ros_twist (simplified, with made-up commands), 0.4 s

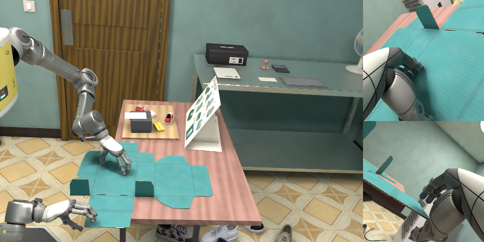R 453 -280 8, 76 -1 -66, 66 0 76, 60, tips 12 12 134, 25 88 135, 7 89 135, -11 89 131. L 513 42 17, 2 -1 -100, -90 43 -3, 104, tips 9 8 133, 25 -113 135, 6 -113 135, -11 -113 131. Base. Camera 666 -1244 922, 9 89 -45, 99 -6 8

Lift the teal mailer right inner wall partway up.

right_twist: {linear: {x: 0.059, y: 0.018, z: 0.142}, angular: {x: 0.00, y: 0.02, z: 0.00}}
right_gripper: {position: 0.059}
right_thumb: {thumb_x: 0.000, thumb_y: 0.000, thumb_z: 0.000}
right_index: {index_x: 0.000, index_y: 0.000, index_z: 0.000}
right_middle: {middle_x: 0.000, middle_y: 0.000, middle_z: 0.000}
right_ring: {ring_x: 0.000, ring_y: 0.000, ring_z: 0.000}
left_twist: {linear: {x: 0.000, y: 0.000, z: 0.000}, angular: {x: 0.00, y: 0.00, z: 0.00}}
left_gripper: {position: 0.089}
left_thumb: {thumb_x: 0.000, thumb_y: 0.000, thumb_z: 0.000}
left_index: {index_x: 0.000, index_y: 0.000, index_z: 0.000}
left_middle: {middle_x: 0.000, middle_y: 0.000, middle_z: 0.000}
left_ring: {ring_x: 0.000, ring_y: 0.000, ring_z: 0.000}
cmd_vel: {linear: {x: 0.000, y: 0.000}, angular: {z: 0.000}}
